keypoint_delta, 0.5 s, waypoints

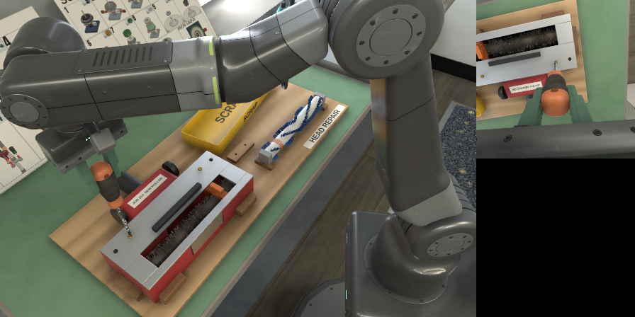R -235 476 401, 0 100 0, -68 0 -73, 31. Base. Camera 1600, -3 74 67, 100 3 0

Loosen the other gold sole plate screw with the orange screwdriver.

R501500500507499452496499548 B500500500
